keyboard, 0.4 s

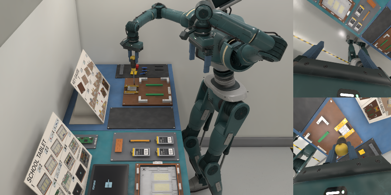R -82 887 1840, 0 100 0, -88 0 47, 31. L 202 588 1192, 0 100 0, -34 0 94, 110. Base. Camera 1109, 0 53 85, 100 0 0

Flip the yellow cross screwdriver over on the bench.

R> a16 f12 w36 q8 x9
